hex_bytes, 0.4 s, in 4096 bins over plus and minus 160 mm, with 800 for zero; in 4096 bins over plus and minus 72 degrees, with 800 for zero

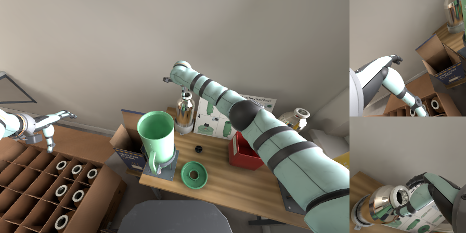R 67 439 554, 4 100 1, 47 -3 88, 66, tips 13 0 104, 18 79 105, 3 79 105. L -390 382 252, 0 100 0, 0 0 -100, 81, tips 13 31 89, 18 -110 90, 3 -111 91. Base. Head 0 45. Camera 735, 0 75 66, 100 0 0

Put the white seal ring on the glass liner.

7DC7E676881A8337FE2D9800800800800800800800800800800800800800800800000800800800800800800800800800800800800800800
